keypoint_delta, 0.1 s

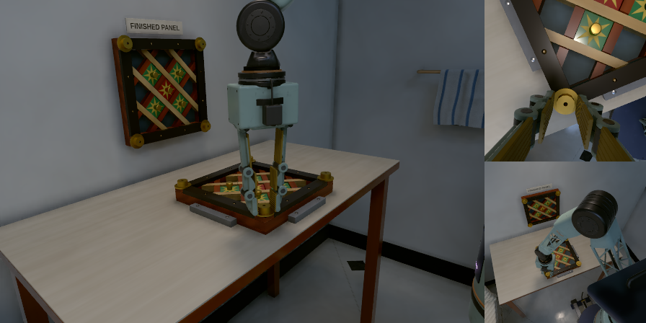R 36 288 660, 0 100 0, 95 0 30, 36. Base. Camera 359, -1 29 96, 100 3 0

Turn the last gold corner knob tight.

R500500500510500482490500519 B500500500
